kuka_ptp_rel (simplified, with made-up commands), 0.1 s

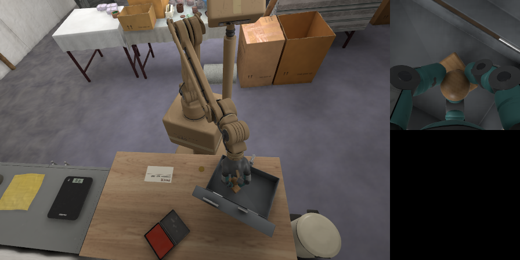R joints -45 11 118 -10 65 143, 450 371 1033, 42 19 -89, -5 -97 -23, 25, tips 0 -22 118, 20 12 119, -20 12 119. Torso joints 31. Camera 715 391 1760, -49 -30 -82, -39 92 -10

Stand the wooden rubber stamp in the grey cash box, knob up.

PTP_REL {A1 0.02, A2 0.21, A3 0.69, A4 0.01, A5 0.00, A6 -0.03}
GRIP(9.8)
